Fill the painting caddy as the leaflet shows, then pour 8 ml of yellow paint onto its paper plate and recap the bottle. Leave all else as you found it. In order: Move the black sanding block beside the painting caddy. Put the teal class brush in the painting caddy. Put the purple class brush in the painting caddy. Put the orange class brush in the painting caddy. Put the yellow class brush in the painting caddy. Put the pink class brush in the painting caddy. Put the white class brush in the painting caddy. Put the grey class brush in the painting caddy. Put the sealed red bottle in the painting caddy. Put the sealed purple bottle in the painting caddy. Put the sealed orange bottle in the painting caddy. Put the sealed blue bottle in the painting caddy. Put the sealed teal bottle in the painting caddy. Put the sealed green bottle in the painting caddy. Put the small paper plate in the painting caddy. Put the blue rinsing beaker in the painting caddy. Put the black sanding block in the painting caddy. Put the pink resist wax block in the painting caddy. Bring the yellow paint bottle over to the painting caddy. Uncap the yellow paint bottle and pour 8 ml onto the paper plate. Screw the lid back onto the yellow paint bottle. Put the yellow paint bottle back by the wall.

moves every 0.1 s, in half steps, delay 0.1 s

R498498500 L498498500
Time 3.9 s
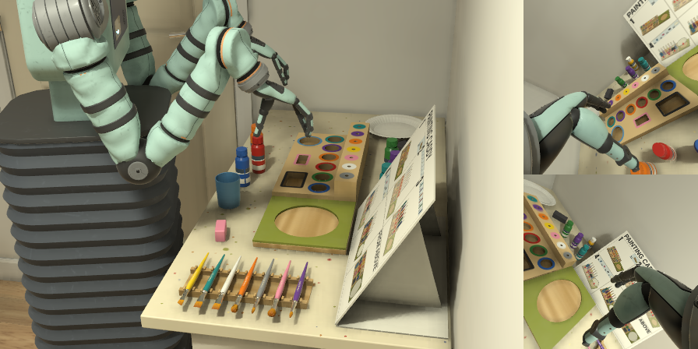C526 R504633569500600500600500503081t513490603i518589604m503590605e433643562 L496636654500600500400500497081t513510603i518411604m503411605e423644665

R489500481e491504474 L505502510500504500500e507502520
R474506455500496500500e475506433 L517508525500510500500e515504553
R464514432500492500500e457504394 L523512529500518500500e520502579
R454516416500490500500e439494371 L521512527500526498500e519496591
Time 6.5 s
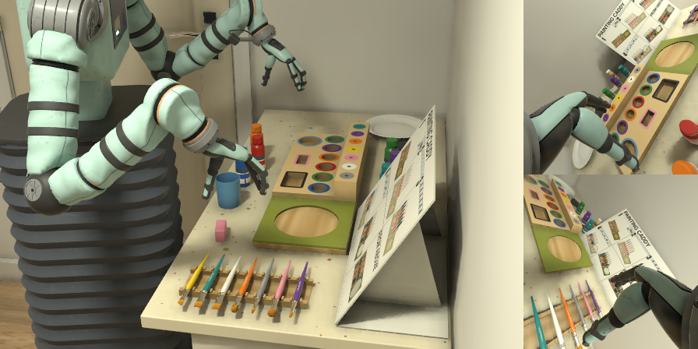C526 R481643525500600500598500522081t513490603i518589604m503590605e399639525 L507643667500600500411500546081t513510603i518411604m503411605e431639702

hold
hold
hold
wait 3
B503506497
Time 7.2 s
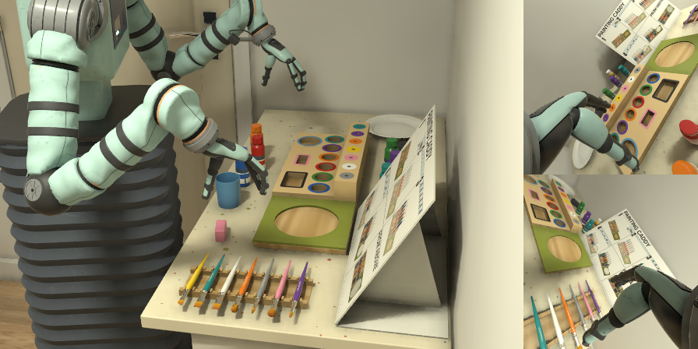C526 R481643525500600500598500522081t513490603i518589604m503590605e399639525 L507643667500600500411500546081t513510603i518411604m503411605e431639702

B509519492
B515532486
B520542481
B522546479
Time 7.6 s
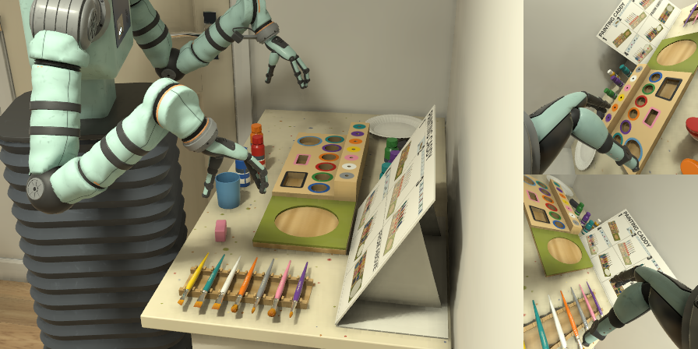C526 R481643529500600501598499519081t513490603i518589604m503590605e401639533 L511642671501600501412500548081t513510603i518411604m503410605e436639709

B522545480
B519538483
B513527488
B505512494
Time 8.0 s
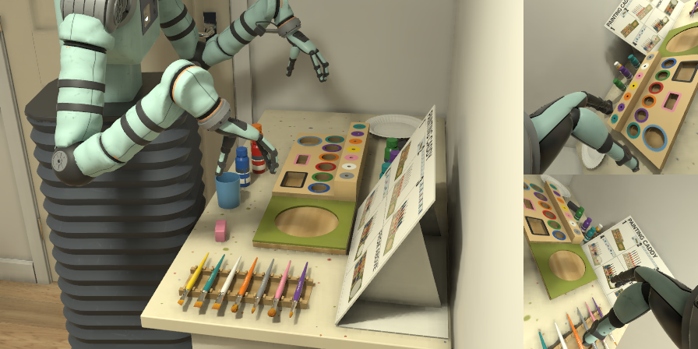C526 R486642547500600499599500514081t513490603i518589604m503590605e405639553 L524643687500600499415501553081t513510603i518411604m503410605e451639725

hold
hold
hold
hold
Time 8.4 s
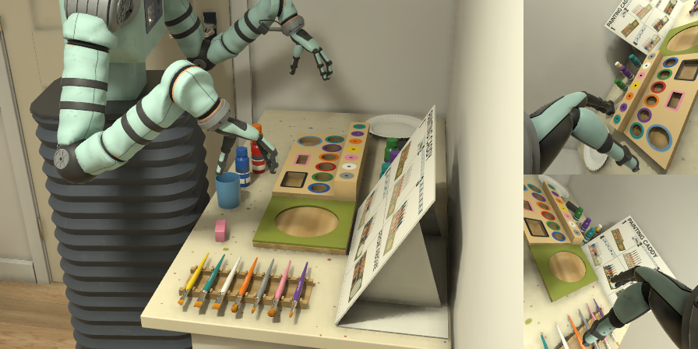C526 R485643547500600500599500512081t513490603i518589604m503590605e405639556 L525642686501600500416500554081t513510603i518411604m503411605e453639728

hold
hold
hold
hold
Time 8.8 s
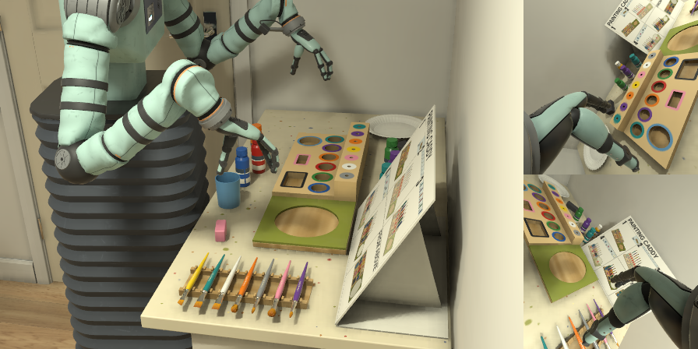C526 R486643548500600500599500513081t513490603i518589604m503590605e405639556 L526643687500600500416500554081t513510603i518411604m503410605e453639728

hold
Re480480469
Re462456434
Re458442422
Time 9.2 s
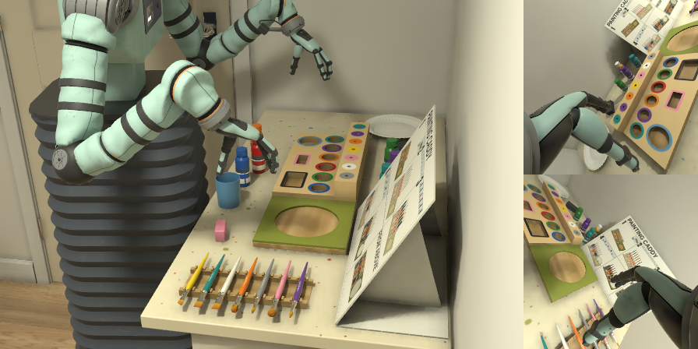C526 R486643547500600500599500512081t513490603i518589604m503590605e403638553 L526643687500600500416500554081t513510603i518411604m503411605e453639728

Re462432424
Re468424428
Re476418431
Re482418437
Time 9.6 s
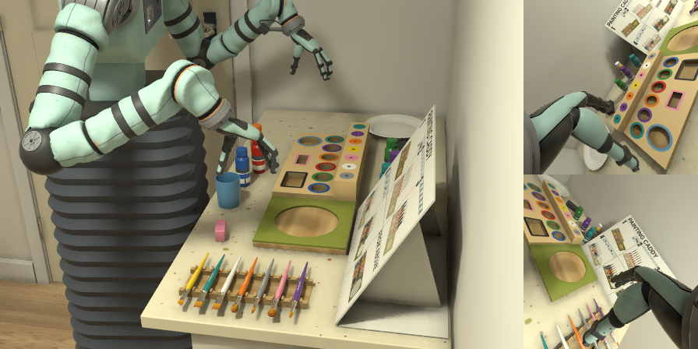C526 R486643547500600499599500512081t513490603i518589604m503590605e395623536 L526643687500600500416500554081t513510603i518411604m503411605e453639728

Re492446462
hold
hold
hold
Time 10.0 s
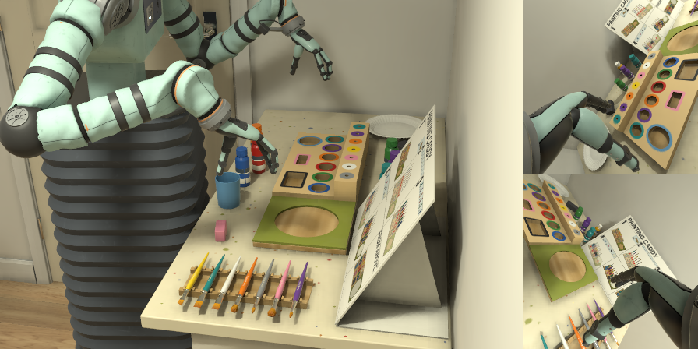C526 R486643547500600500599500512081t513490603i518589604m503590605e393612528 L526643687500600500416500554081t513510603i518411604m503411605e453639728

L498496502
R498494502e502500494 Le508506502
Re503504490 Le514514503
Re505508488 L500496502e520520505
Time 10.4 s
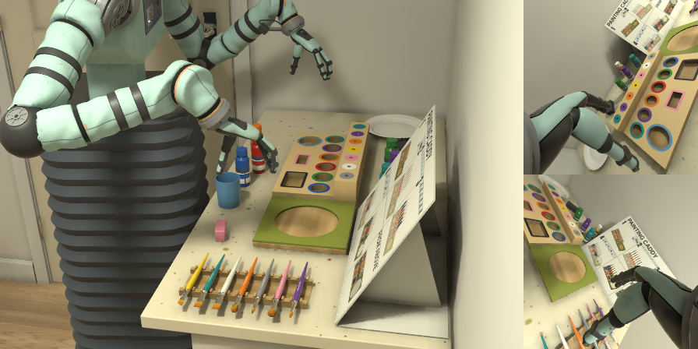C526 R486643547500600500599500512081t513490603i518589604m503590605e393612527 L525643687500600500416500554081t513510603i518411604m503410605e453640728

Re505508486 L500494502e524522505
Re505508486 Le528524506
Re507510484 Le531526510
Re507510484 Le535524514
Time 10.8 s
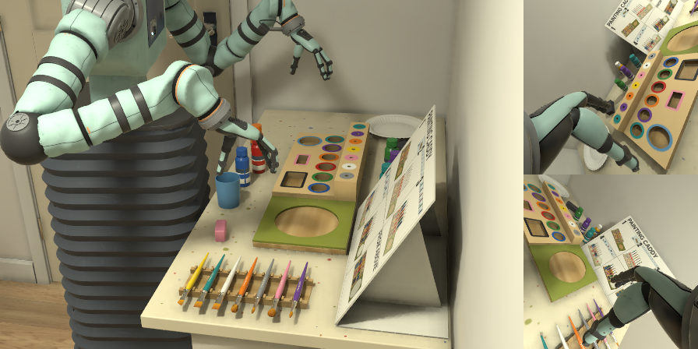C526 R486643547500600500599500512081t513490603i518589604m503590605e394614524 L526643687501600500416500554081t513510603i518411604m503410605e458644729

Re507510486 Le535522516
Re507510488 Le535520516
Re505510490 L498496502e533516518
Re506508492 L498498502e529512518
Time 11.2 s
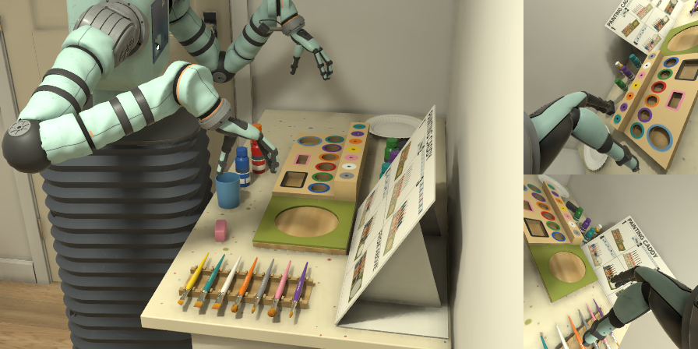C526 R486643547500600500599500512081t513490603i518589604m503590605e396616521 L526643687501600500416500554081t513510603i518411604m503410605e465650732

R498498500e504508494 Le525508517
Re504506496 Le519506513
R498498502 L498498500
hold
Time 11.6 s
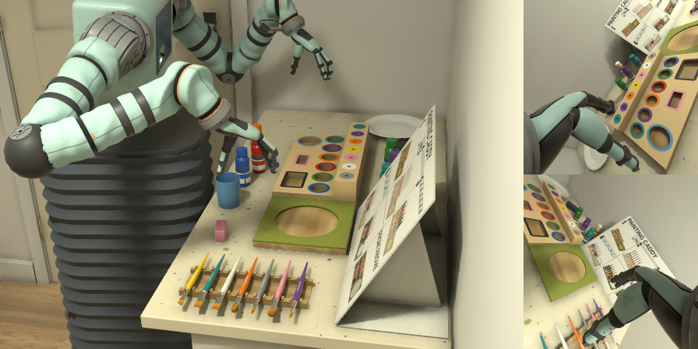C526 R486643547500600500599500512081t513490603i518589604m503590605e397618520 L526643687501600500416500554081t513510603i518411604m503411605e471652736

hold
hold
hold
L530506494502502498500t500499500i500501500m500501500
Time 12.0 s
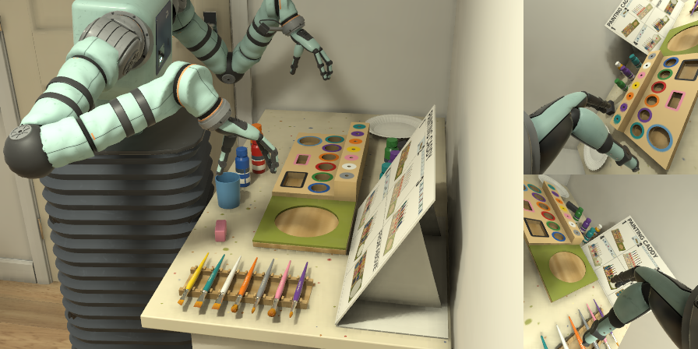C526 R486643547500600500599500512081t513490603i518589604m503590605e397618520 L526642687501600500416500554081t513510603i518411604m503411605e471652736

L563512484502506498500t500496501i500502501
L585514477504510496500t500486503i500509502m500505500e539500444
L597516473508512492500t500499500i500501500m500502500e543492442
L601518472510512491500e543482450
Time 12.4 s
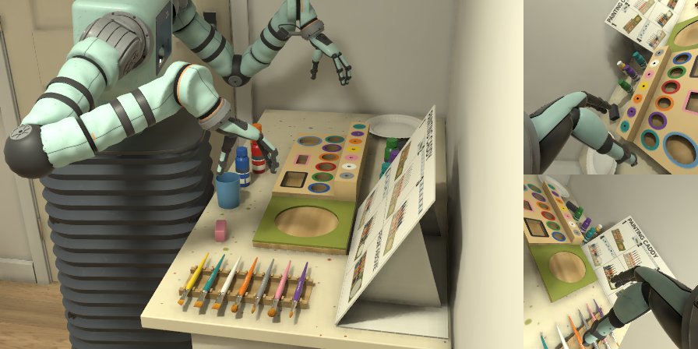C526 R486643547500600500599500513081t513490603i518589604m503590605e397618520 L541646683502600502419500559075t513503605i518417606m503413605e477651728

L601516472507514490500t500506499i500496499
L599518473507514490500
L599518475507514490500
L601522474507514490500
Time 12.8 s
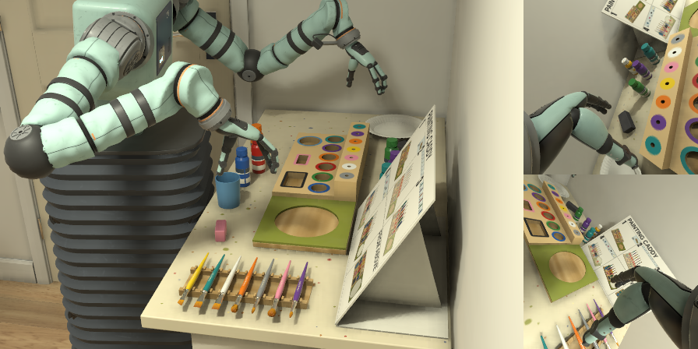C526 R486643547500600500599500513081t513490603i518589604m503590605e397618520 L563650676507599508426500567081t513508604i518413605m503413605e487645718

L597530475507512488500
L587548477507512488500
L571566480507514490500
L547584487507514490500
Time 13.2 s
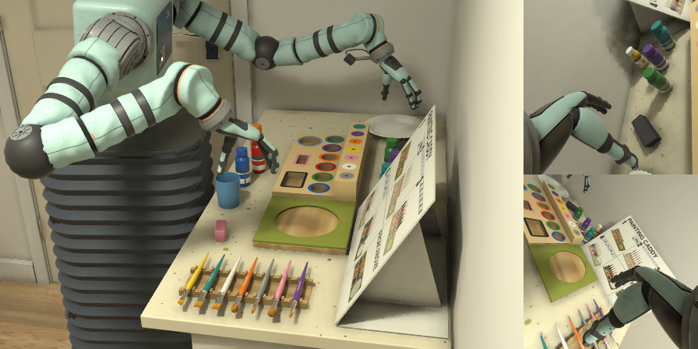C526 R486643547500600500599500512081t513490603i518589604m503590605e396618520 L584660670514598513433500574081t513508604i518413605m503413605e497634711

L526596495507514490500
L510586499505510490500
L502566502504506492500
L498536502
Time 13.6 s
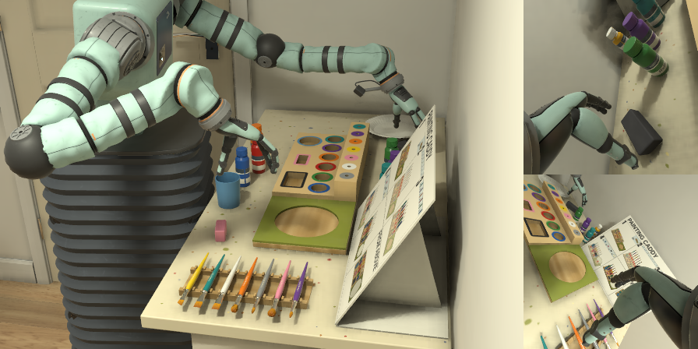C526 R486643547500600500599500513081t513490603i518589604m503590605e396618520 L590679669521596516440500580081t513508604i518413605m503413605e499631704

hold
hold
hold
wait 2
L498498504
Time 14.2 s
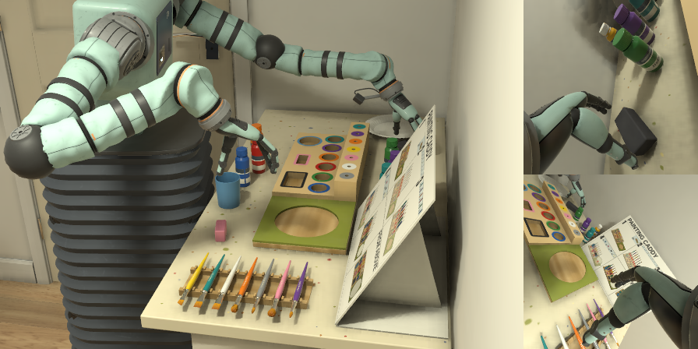C526 R486643547500600500599500512081t513490603i518589604m503590605e396618520 L590682669522596516440500580081t513508604i518413605m503413605e499631703

hold
hold
hold
L498508498502502500500
L498518496502504500500
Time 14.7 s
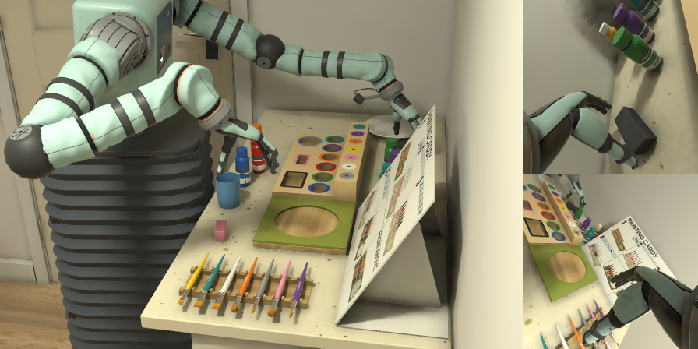C526 R486643547500600500599500513081t513490603i518589604m503590605e396618520 L590682669522596516440500580081t513508604i518413605m503413605e499631703

L496524496
L496526500t500496501i500505501m500503500
L496516502t500493501i500507501m500505500
Lt500494500i500506500m500505500
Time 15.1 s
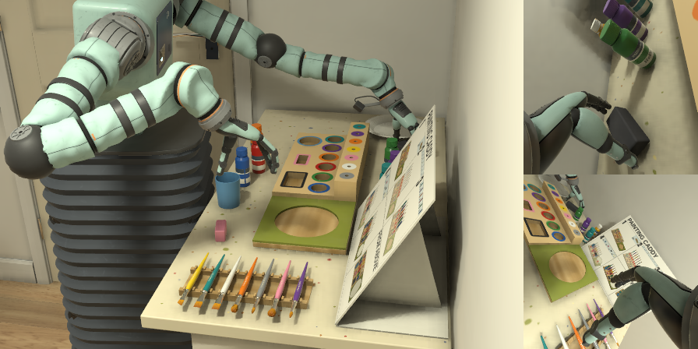C526 R486643547500600500599500513081t513490603i518589604m503590605e396618520 L590688668522596516442500581081t513508604i518414605m503414605e500630700

L498500502t500496500i500504500m500505500
Lt500497500i500503500m500505500
L498498500t499500500i500505500m500505500
L496500502i500499500m500505500
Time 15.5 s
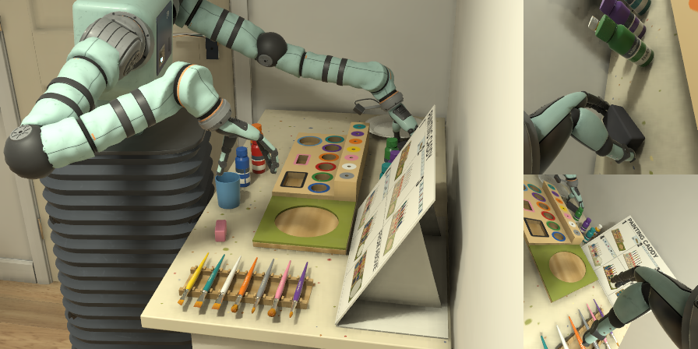C526 R486643547500600500599500513081t513490603i518589604m503590605e396618520 L590689668523596516442500581069t513502605i518421605m504420605e500629700

Lt500494501i500502500m500501500
Lt501482501i500508501m500503500
Lt502473500i500516501m500507500
Lt502473499i500516500m500508500
L498492502i499517500m500509500
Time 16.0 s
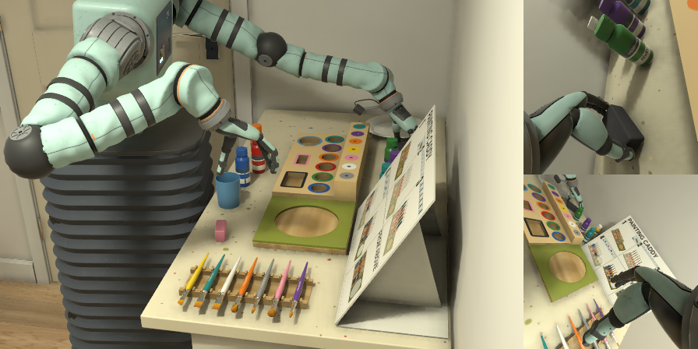C526 R486643547500600500599500513081t513490603i518589604m503590605e396618520 L590689668523596516442500581065t513500605i518422606m503422605e500629700

L498464500500502502500
L494432502500504500500i499516500
L478412507500506500500
L461406516498510500500
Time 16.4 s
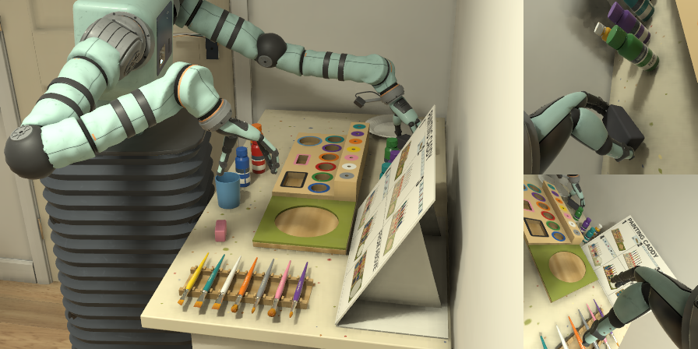C526 R486643547500600500599500513081t513490603i518589604m503590605e396618520 L590682668523596516443499582065t513499605i517422606m503422605e499631703

L435424524498512500500
L413450529500512500500
L400476534500512502500
L396492536500512502500
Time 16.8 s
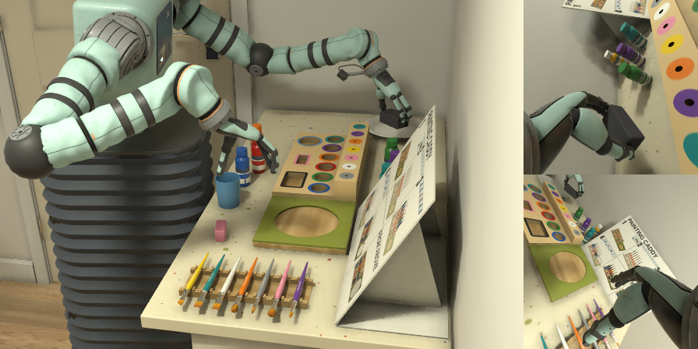C526 R486643547500600500599500513081t513490603i518589604m503590605e396618520 L577666672525596514450500587065t513499605i517422606m503422605e491641715

L396498536498512502500
L396498536498512504500
L394498536500512504500e431532550
L394498534500512502500e427528548
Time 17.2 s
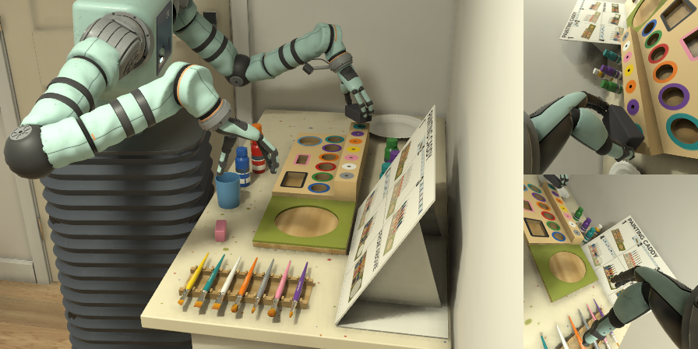C526 R486643547500600500599500513081t513490603i518589604m503590605e396618520 L554665680526596512458500591065t513499605i517422606m503422605e477651728

L394500534500512502500e427520552
L396500534498512504500e425514552
L396500534498512504500e421508550
L396504536500512502500e412504547
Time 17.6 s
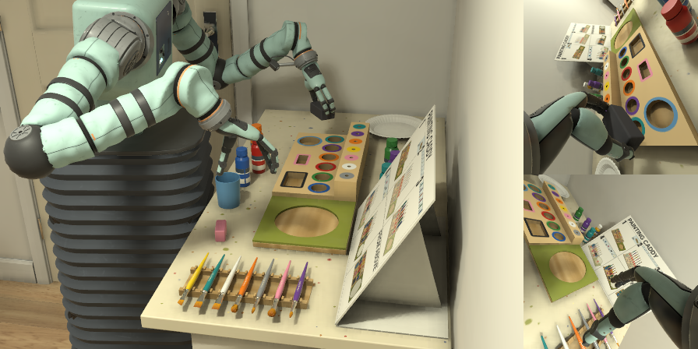C526 R486643547500600500599500513081t513490603i518589604m503590605e397618520 L531665687527596510466500594065t513499605i517422606m503422605e460657739

L400522534500514502500e402508535
L411544529500512502500e395510518
L439568519500512502500e407514493
L467580512500510502500e429518476
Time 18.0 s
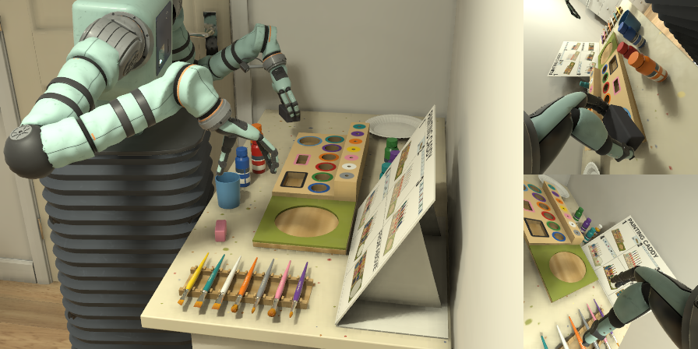C526 R486643547500600500599500513081t513490603i518589604m503590605e397618520 L510671695527596507474500597065t513499605i517422606m503422605e438659747

L484568505500506502500e457514474
L494546502t500475498e477510481
L498532502
L498524500
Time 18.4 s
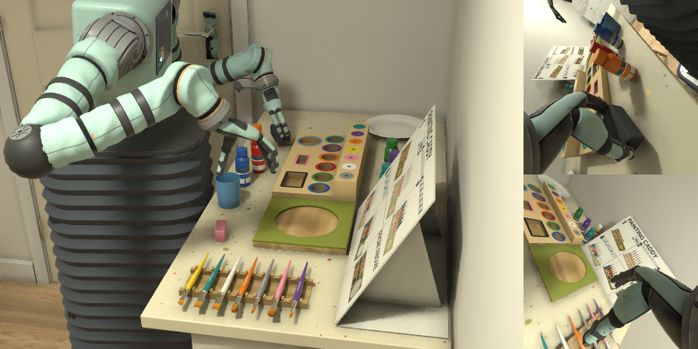C526 R486643547500600500599500512081t513490603i518589604m503590605e397618520 L506685696527596506479500598064t513499605i517422606m503422605e427662742

L498512500
hold
hold
hold
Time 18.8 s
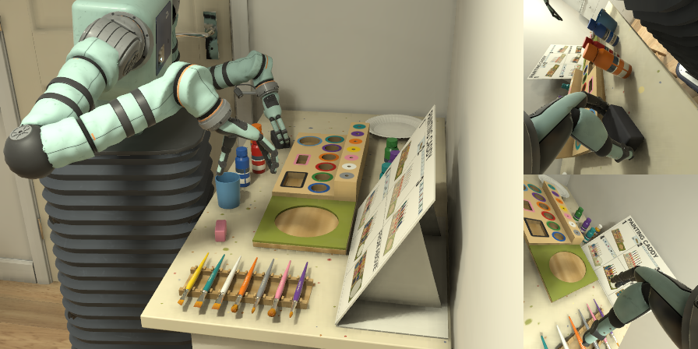C526 R486643547500600500599500513081t513490603i518589604m503590605e397618520 L506689696527596506479500598064t512499605i517422606m503422605e426662740

hold
L500498502
L502498502
hold
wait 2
